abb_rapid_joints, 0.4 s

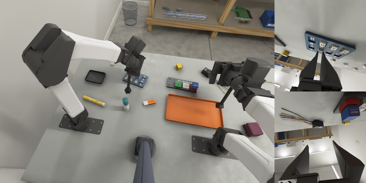R joints -1 -39 154 2 84 -6, 358 -294 110, 89 8 -46, -12 99 -5, 75. L joints 35 5 125 18 94 22, 357 88 28, 48 -24 -84, 24 96 -14, 13. Camera -93 12 629, 50 9 -86, 17 -99 0
T_ROB_R: MoveAbsJ [-1.3,-39.0,154.0,2.4,84.1,-6.2], vmax, fine, tool0;
T_ROB_R: g_MoveTo 75.0;
T_ROB_L: MoveAbsJ [35.0,4.7,125.2,17.7,94.5,21.7], vmax, fine, tool0;
T_ROB_L: g_MoveTo 12.6;

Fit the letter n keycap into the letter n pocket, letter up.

T_ROB_L: MoveAbsJ [35.0,5.2,125.2,17.3,94.7,21.7], vmax, fine, tool0;
T_ROB_L: g_MoveTo 11.3;
